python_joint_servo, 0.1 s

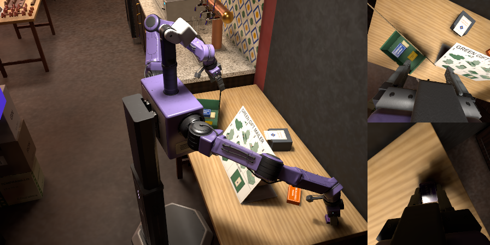R joints 84 59 56 53 -60 -50 37, 563 -598 20, 23 -14 -96, -52 -85 0, 38. L joints 165 45 50 137 -38 -81 96, 367 140 373, 34 0 -94, 0 -100 0, 90. Torso joints 809. Base. Camera -374 -1119 1279, 31 72 -62, 91 -41 -3
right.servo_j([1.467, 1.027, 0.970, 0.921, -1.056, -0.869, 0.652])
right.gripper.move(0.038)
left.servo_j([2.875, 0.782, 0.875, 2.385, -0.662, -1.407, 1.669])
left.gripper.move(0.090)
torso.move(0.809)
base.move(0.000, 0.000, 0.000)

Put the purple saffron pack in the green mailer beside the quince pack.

right.servo_j([1.471, 1.031, 0.968, 0.927, -1.059, -0.869, 0.654])
right.gripper.move(0.030)
